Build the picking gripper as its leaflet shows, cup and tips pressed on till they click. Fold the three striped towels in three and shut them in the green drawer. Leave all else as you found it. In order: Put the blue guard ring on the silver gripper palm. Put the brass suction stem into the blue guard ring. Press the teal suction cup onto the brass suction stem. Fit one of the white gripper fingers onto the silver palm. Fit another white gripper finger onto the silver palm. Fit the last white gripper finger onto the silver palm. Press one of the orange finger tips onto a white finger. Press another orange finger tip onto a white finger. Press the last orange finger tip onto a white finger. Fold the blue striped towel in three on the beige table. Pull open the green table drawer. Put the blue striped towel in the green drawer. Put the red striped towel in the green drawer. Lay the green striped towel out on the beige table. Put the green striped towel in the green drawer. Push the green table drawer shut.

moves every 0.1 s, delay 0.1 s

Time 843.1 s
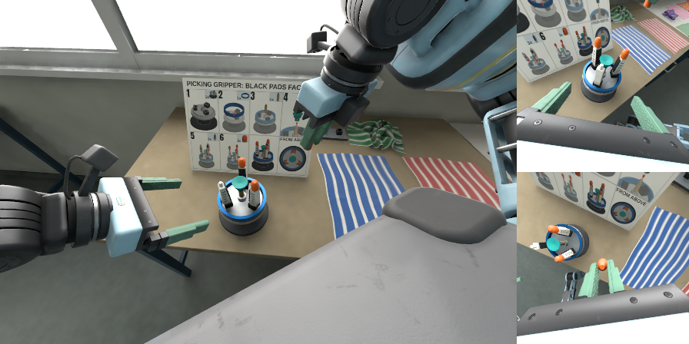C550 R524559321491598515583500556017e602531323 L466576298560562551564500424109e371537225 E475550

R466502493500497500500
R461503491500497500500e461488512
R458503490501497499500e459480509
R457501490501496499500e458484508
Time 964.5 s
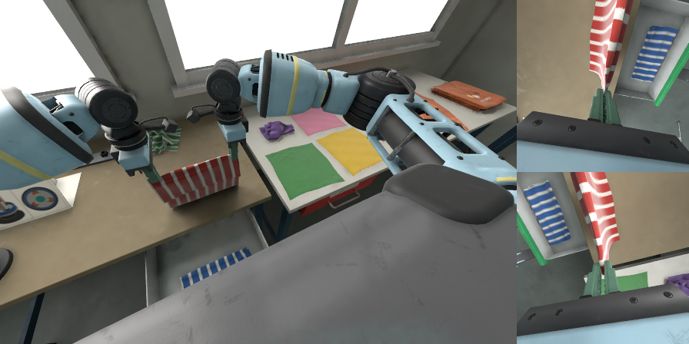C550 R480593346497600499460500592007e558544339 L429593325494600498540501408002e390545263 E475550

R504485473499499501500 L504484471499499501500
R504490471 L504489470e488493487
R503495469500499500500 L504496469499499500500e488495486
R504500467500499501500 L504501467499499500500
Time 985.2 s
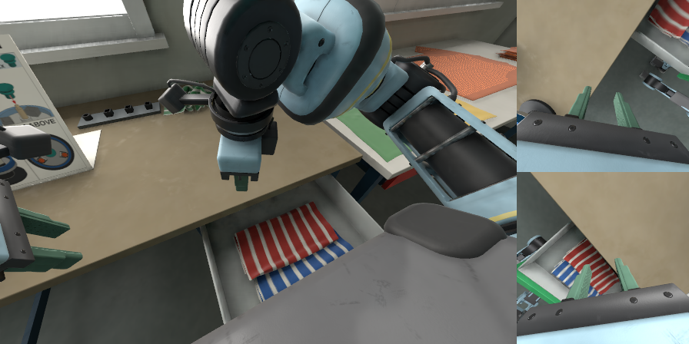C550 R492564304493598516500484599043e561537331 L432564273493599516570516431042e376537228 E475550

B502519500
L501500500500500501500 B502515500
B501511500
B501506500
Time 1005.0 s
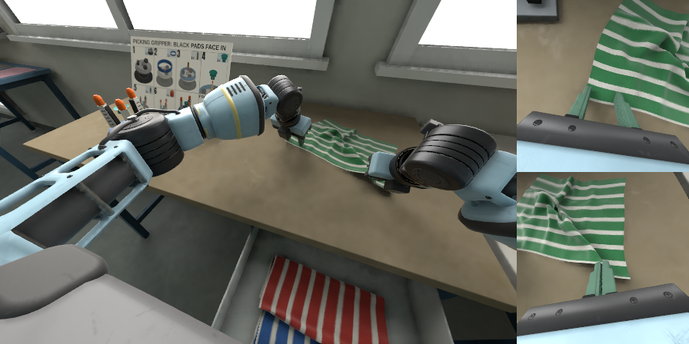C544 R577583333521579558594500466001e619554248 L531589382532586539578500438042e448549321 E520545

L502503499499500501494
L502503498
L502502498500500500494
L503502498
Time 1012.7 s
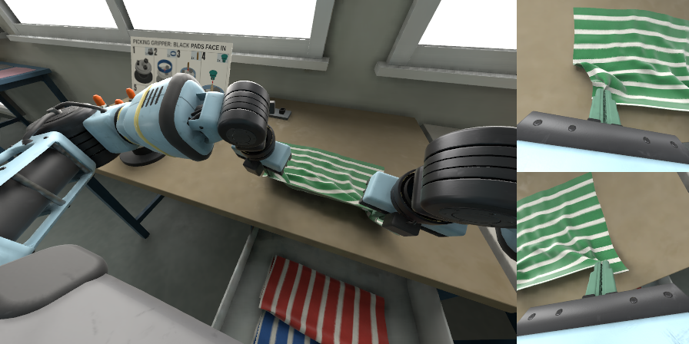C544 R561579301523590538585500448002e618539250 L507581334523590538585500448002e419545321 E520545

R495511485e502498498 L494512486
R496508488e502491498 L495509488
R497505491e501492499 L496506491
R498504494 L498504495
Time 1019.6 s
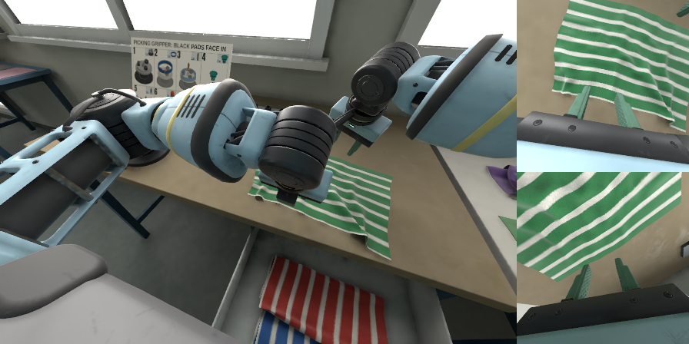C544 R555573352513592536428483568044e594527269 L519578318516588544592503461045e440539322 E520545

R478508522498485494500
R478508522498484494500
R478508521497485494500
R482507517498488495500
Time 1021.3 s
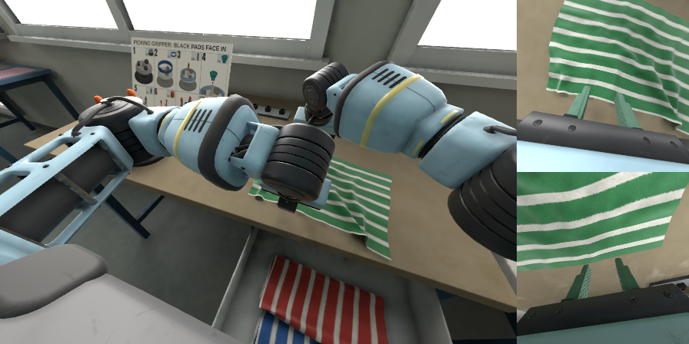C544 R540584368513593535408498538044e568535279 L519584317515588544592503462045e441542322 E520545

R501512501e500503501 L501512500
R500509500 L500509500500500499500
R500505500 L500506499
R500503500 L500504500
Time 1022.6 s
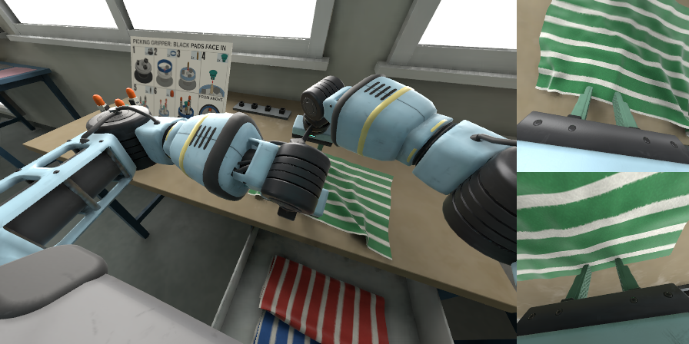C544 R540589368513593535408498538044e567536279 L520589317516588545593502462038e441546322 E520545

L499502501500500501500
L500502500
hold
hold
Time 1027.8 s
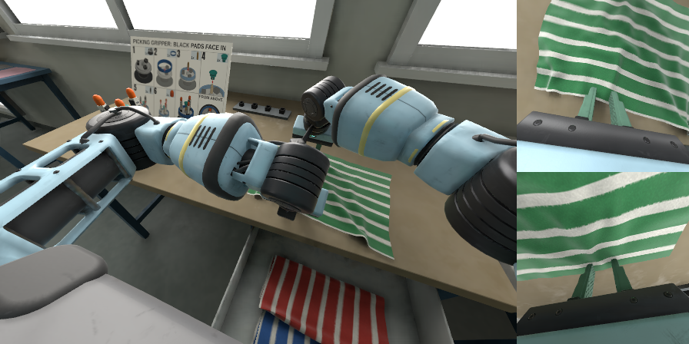C544 R540589368513593536408498538031e568536279 L520589317516588544593502462025e440546322 E520545

R499502501500500500493 L499502501500500501494
hold
hold
hold
R499502500499500500494 L500502500499500500494
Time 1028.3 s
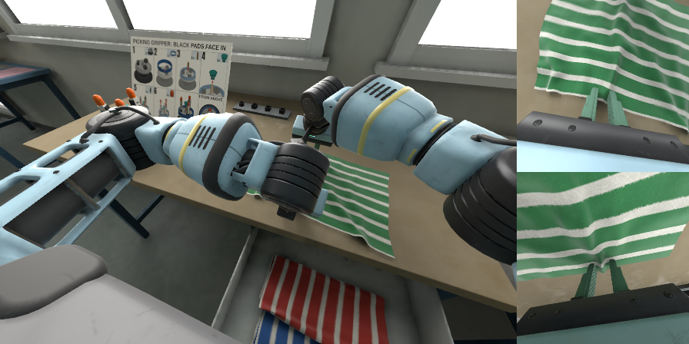C544 R540589368513592536408498538024e568536279 L520589317516588545593502462019e440546322 E520545

hold
R499502500500500501500
R500502500
R500502500500500500494 L500502501500500501496
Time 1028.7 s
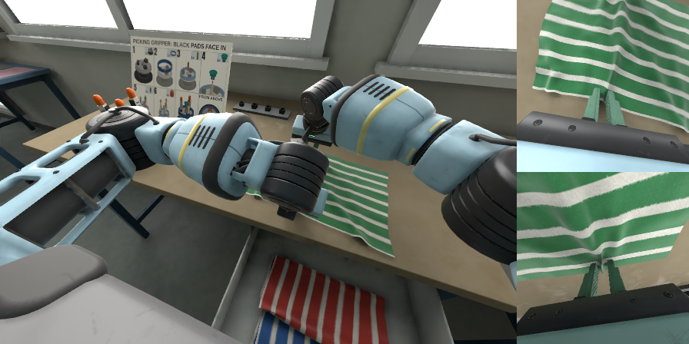C544 R540589368513593535408498538018e567536279 L520589317516588544593502462013e440546322 E520545

hold
hold
hold
R500502500500500501496 L499502501500500500497
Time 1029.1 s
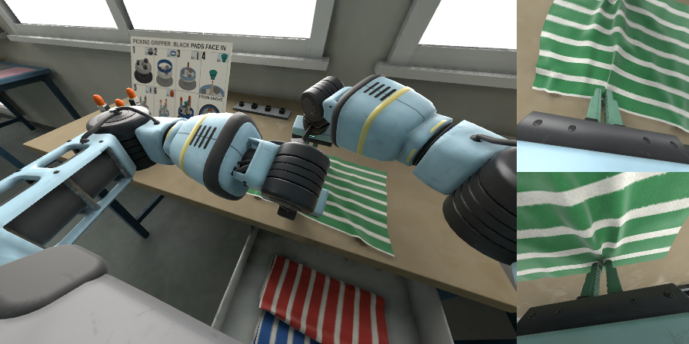C544 R540589368513593536408498538012e567536279 L520589317516588544592502462007e441546322 E520545

hold
L500502500500500500497
hold
R500502500499500500497
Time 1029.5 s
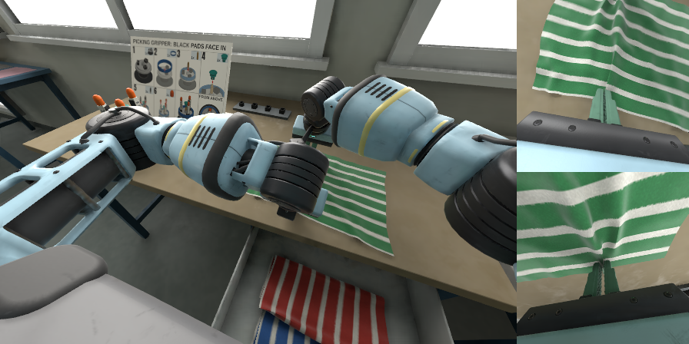C544 R540589368512593536408498538007e568536279 L520589317516588544592502462002e440546322 E520545

L500502500500500501504
hold
hold
R499502501500500500497
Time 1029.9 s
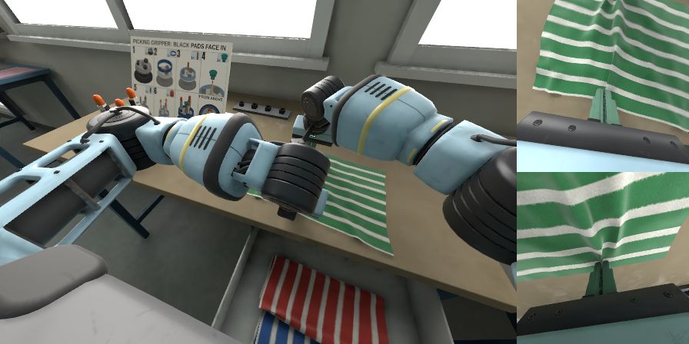C544 R540589368513593535408498538002e567536279 L520589317516588545592503462002e441546322 E520545

hold
R500502500
R500502500500500500504
hold
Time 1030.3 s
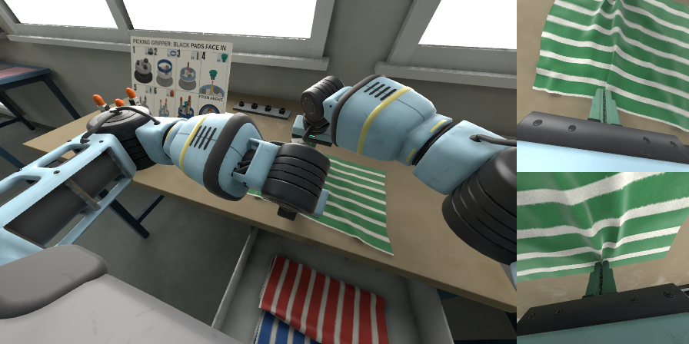C544 R540589368513593535408498538002e567536279 L520589317516588545592503462002e441546322 E520545

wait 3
R500499499499499499500 L499500500499499499500
R500495499 L499497500498499498500
R500489499 L500491500499500498500
R499485498500500499500 L500485498
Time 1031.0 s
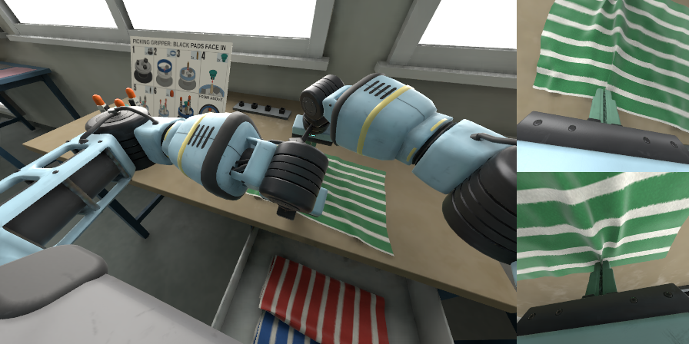C544 R540588368513593535407499537002e567536279 L520588317517588544593501463002e440546322 E520545

R500480497 L499480497e501485500
R499476496 L499476496
R500471495 L499472495e503478499
R500470494 L499469494e502470498
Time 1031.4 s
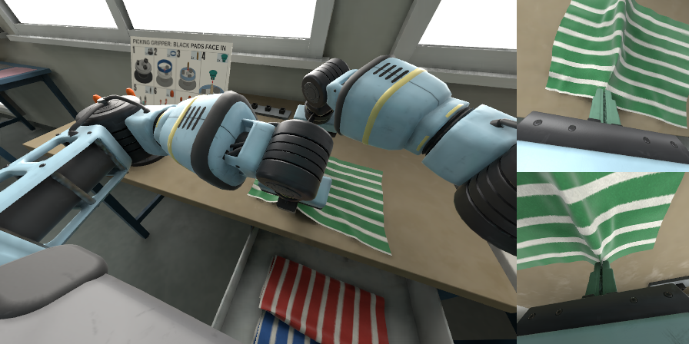C544 R540580367514593535407500537002e568531279 L519580316518588544593500463002e440541322 E520545

R500468493500501500500 L499468494500501501500e501468497
R499467492 L498468494e500474497
R500467492500502500500e501490498 L497468494499502500500e496470495
R501469492499503500500e499481495 L496468494499502500500e494470493
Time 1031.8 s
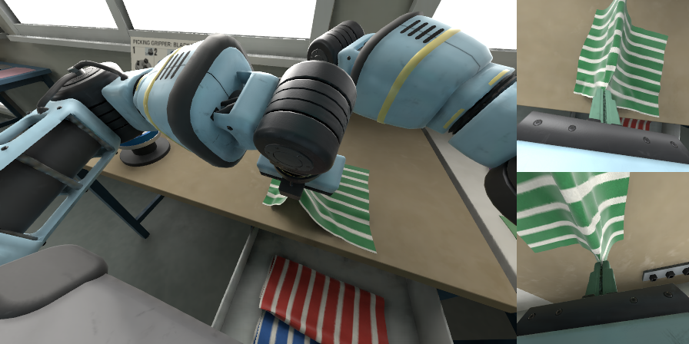C544 R540565363515593535408500538002e569524277 L519565313518588543592500462002e440528321 E520545

R501470491499503500500 L496469494499503500500e495476494
R501470491500503500500 L496471493500503501500
R502474491500503500500 L496473494500503501500
R503475491500504500500 L497476494499504500500
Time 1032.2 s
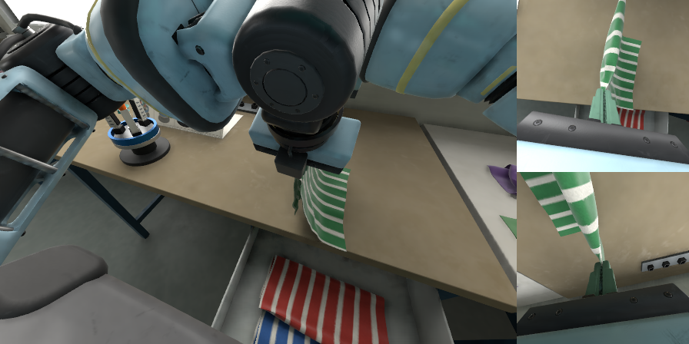C544 R540552360516593534409500542002e569516275 L517551310519589542591500458002e438517319 E520545

R503478491500505500500 L496478495499504500500
R503480491500505500500 L495480496499505501500
R505480490499506501500 L494481496499507501500
R506481489499508501500 L493481497499508501500
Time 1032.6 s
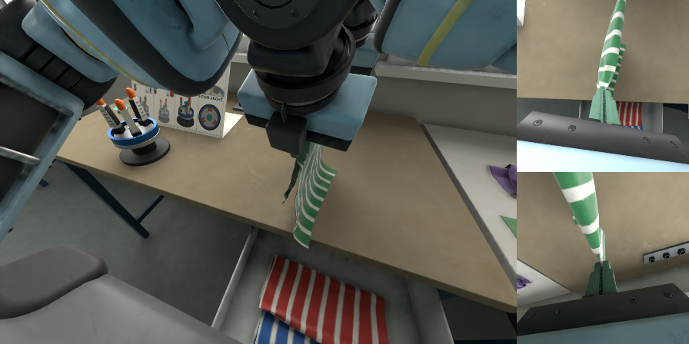C544 R542541356518593533412500548002e569511273 L515541308522589539588500452002e437513317 E520545

R508482488499511500500 L492482499499510501500
R509483487499512500500 L492483500499511501500
R509485486499512501500e503488494 L491485501499512501500
R509486485499513501500e504488493 L491486502498513501500
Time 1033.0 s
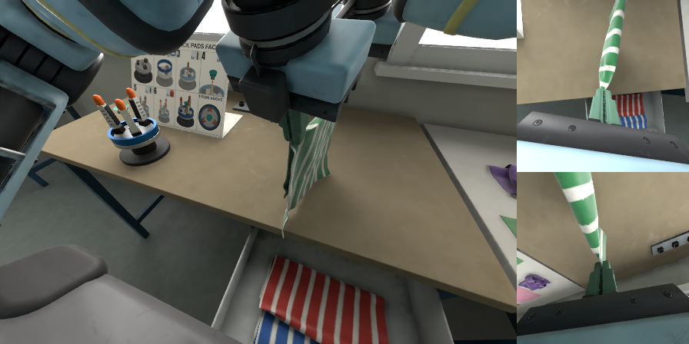C544 R545533350522593529421500561002e570506271 L512533307526590534579500439002e432511317 E520545

R510488483498514501500 L491488502498514502500
R509491483498515502500 L491491503498514502500
R509493483499515502500 L492493504499514502500
R509495483499514501500 L492495505499514502500
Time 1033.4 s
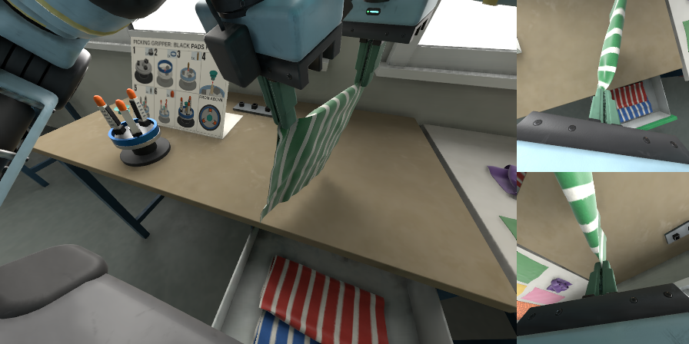C544 R549528343525594522435500576002e572503269 L508528308530592526565500424002e427513317 E520545

R508496481498515501500 L492497505499515502500e487502499
R507497480498516502500 L493498506499516502500e484498497
R507498478499517502500 L494497507499517502500e489502499
R507499477499518503500 L495497508499518502500e493506501
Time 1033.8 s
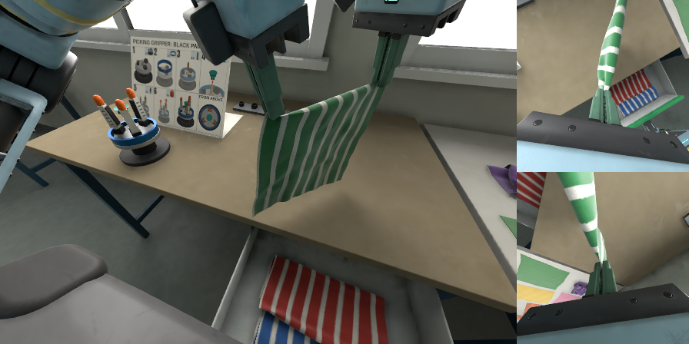C544 R553526335528595514455500589002e577501266 L505526310533593517546500411002e422514317 E520545

R507499477499518503500 L496499510499518503500
R505499478499518503500e512493491 L496499512499518503500
R503499478499519503500e510490489 L497500513499519503500e498500500
R502499478499519503500e510491489 L499500514500519503500e499496499
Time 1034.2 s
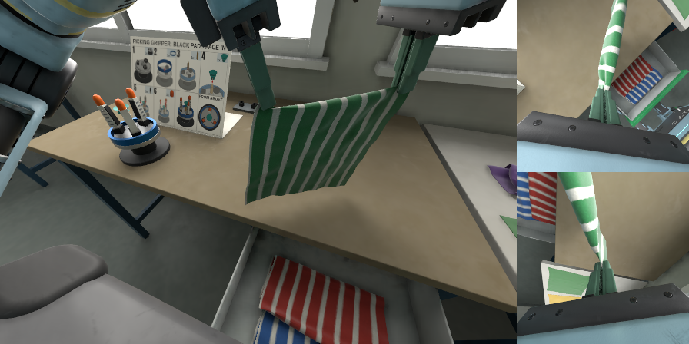C544 R556526325527596506480500598002e583499263 L502525314533594506519500402002e421516317 E520545

R501500478499519502500e510493490 L500500514501519503500e505500501
R500501480500519502500e510494491 L502501515501519503500e507499500
R499501482500518503500e509496492 L503501514500517503500e506494499
R498501484500516502500 L503501513500515502500e509496500
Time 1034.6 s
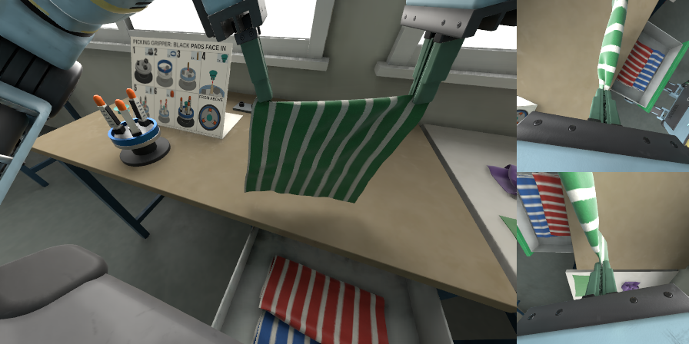C544 R556526315524597498510500600002e588496258 L502526321529596497490500400002e422516317 E520545

R497501487500513501500 L503501511501513502500e510499501
R497501490500510501500 L502501509501511502500e506495499
R498501494500507502500 L502501506501507501500e502494498
R499500496500504501500 L501500503501504500500e500495498
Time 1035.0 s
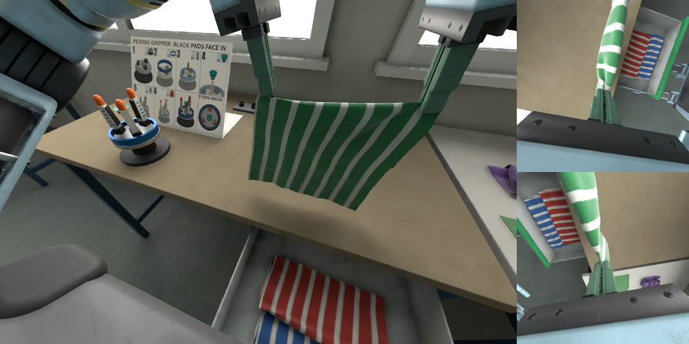C544 R555526309521598494530500595002e591495256 L503526326525596492470500405002e426514317 E520545

Le500497499
hold
L500500500
hold
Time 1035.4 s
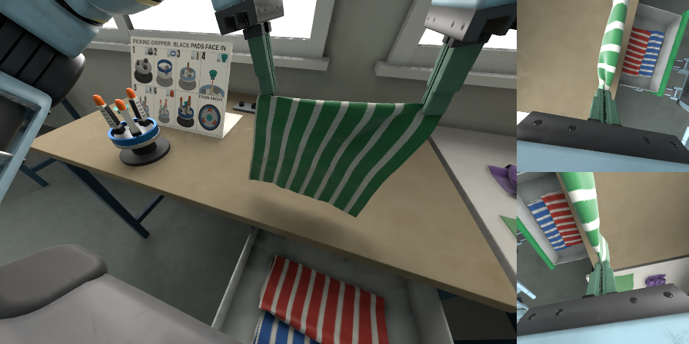C544 R555526308520598493533500594002e591495255 L504526327525597492467500406002e426512317 E520545

hold
hold
hold
hold
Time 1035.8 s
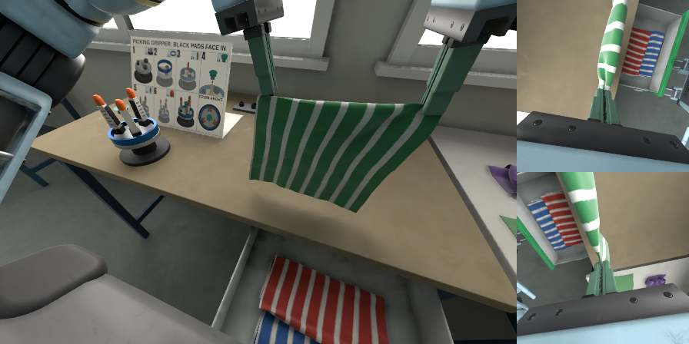C544 R555526308520598493533500594002e591495255 L504526327525597492467500406002e426512317 E520545

hold
hold
hold
hold
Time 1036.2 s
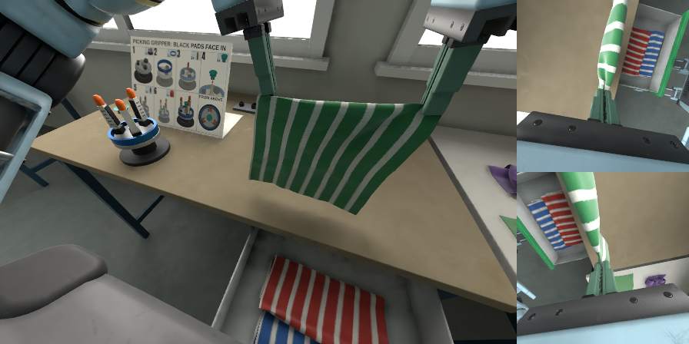C544 R555526308520598493533500594002e591495255 L504526327525597492467500406002e426512317 E520545

hold
hold
hold
B496498500
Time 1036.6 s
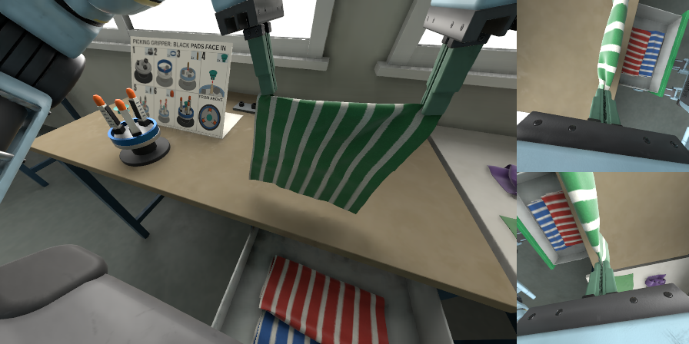C544 R555526308520598493533500594002e591495255 L504526327525597492467500406002e426512317 E520545

B486494500
B473488500
B461483500
B452479500
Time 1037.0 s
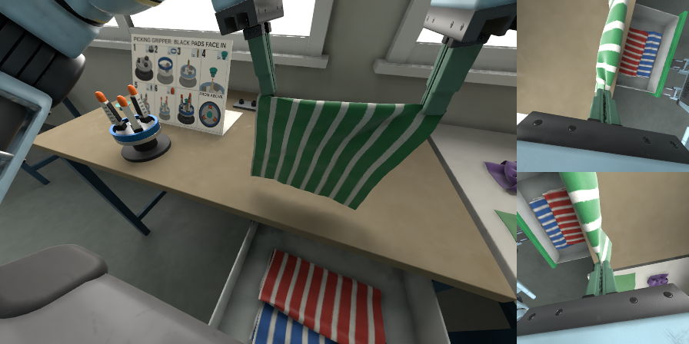C545 R555526308520598492533501594002e591495254 L504527326525596491467500406002e426512316 E520545

B447477500
B445476500
B448477500
B452479501
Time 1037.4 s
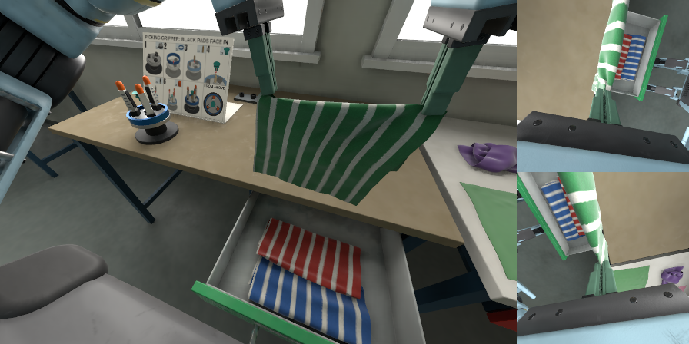C544 R555526308520598493533500594002e591495255 L504526327525597492467501406002e426512317 E520545

R500501501 B460483501
B471487500
L500501503499500500500 B483492500
hold
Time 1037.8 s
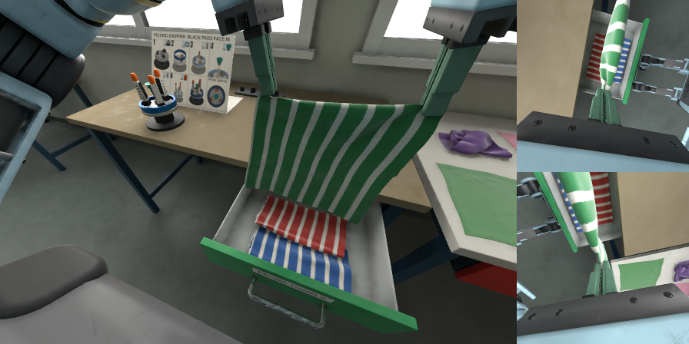C544 R555526308520598493533500594002e592495256 L504526327525597492467501406002e426512318 E520545

hold
hold
hold
L500499498
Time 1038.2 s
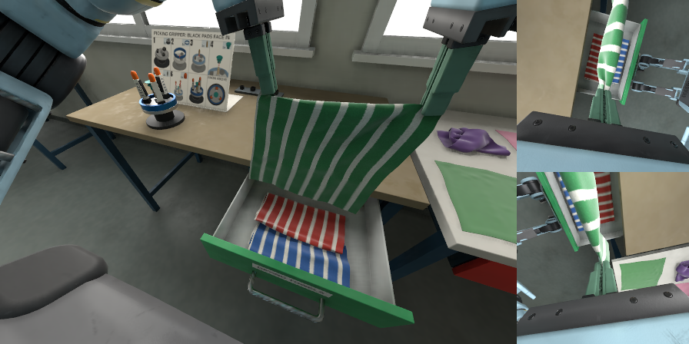C545 R555526308520598493533500594002e592495255 L504526327525596491467500406002e426512316 E520545

hold
hold
hold
hold
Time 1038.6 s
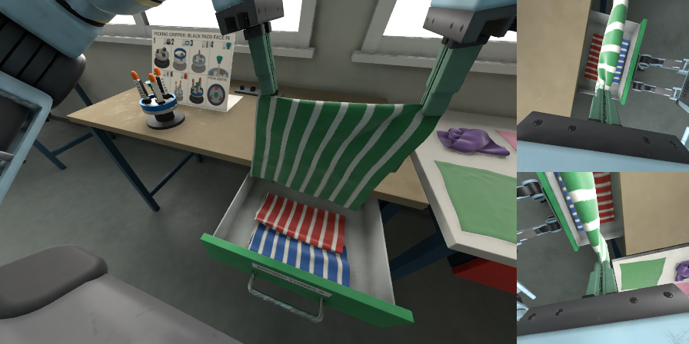C544 R555526308520598493533500594002e591495255 L504526327525597491467500406002e426512317 E520545

hold
hold
hold
hold
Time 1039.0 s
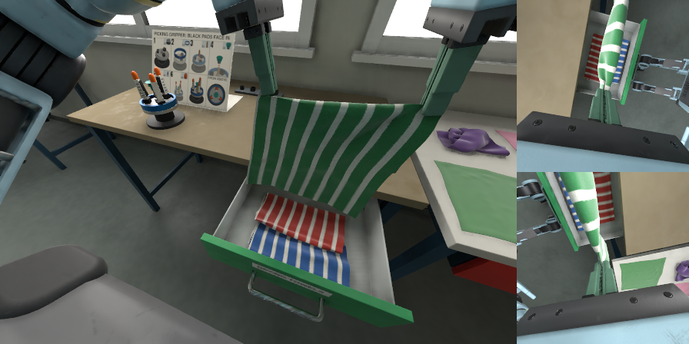C544 R555526308520598493533500594002e591495255 L504526327525597491467500406002e426512317 E520545

hold
hold
hold
hold
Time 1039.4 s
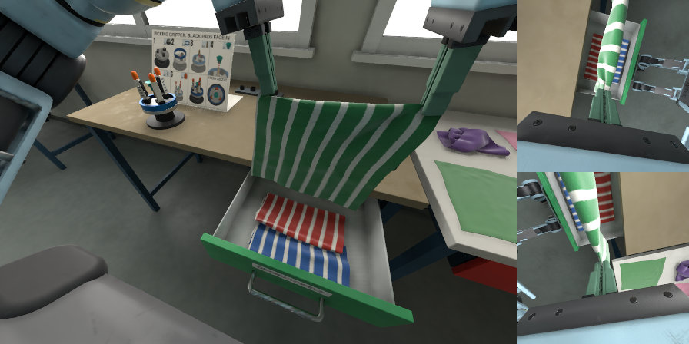C544 R555526308520598493533500594002e591495255 L504526327525597491467500406002e426512317 E520545

hold
hold
hold
hold
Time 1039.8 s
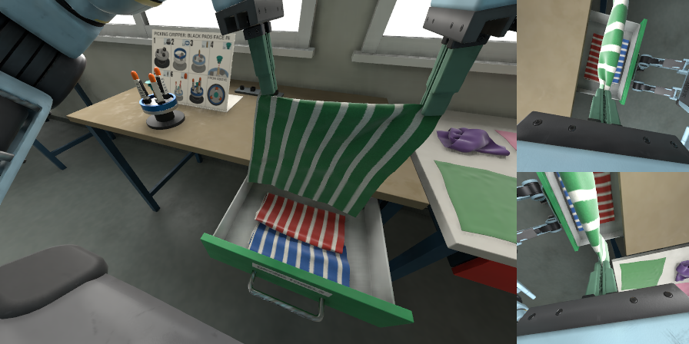C544 R555526308520598493533500594002e591495255 L504526327525597491467500406002e426512317 E520545

hold
hold
hold
hold
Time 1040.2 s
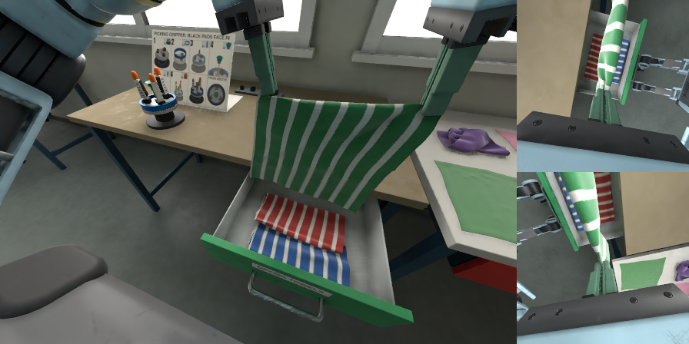C544 R555526308520598493533500594002e591495255 L504526327525597491467500406002e426512317 E520545

hold
hold
hold
hold
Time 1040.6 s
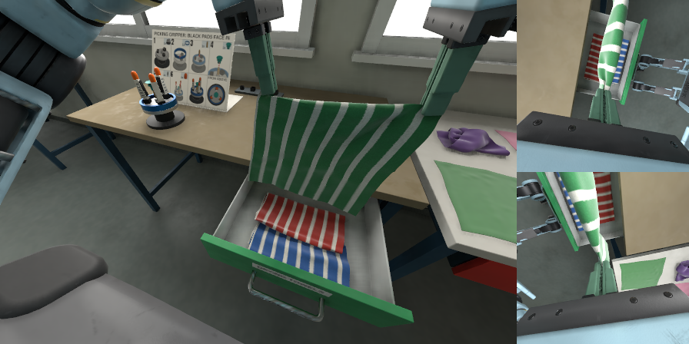C544 R555526308520598493533500594002e591495255 L504526327525597491467500406002e426512317 E520545

hold
hold
hold
hold
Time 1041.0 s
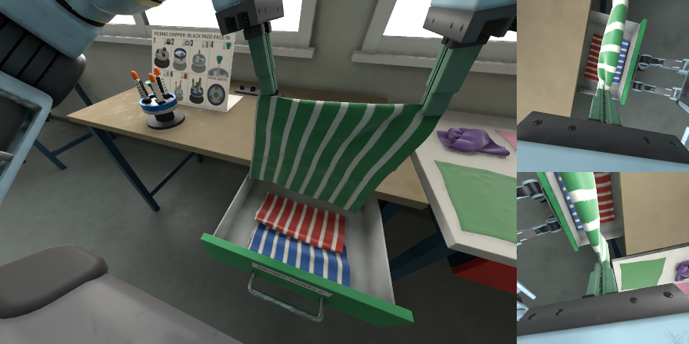C544 R555526308520598493533500594002e591495255 L504526327525597491467500406002e426512317 E520545

R500503500 L500503500
R500506500 L500506500
R500510501 L500510501
R500514501 L500514501
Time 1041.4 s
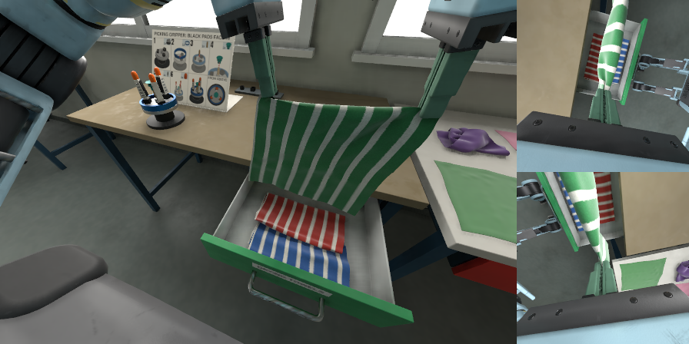C544 R555528308520598493533500594002e592496255 L504527327525597491467500406002e426513317 E520545

R501518501 L500518501
R501521501 L501521501
R501523501 L501522501
R500522501e506508501 L500522501
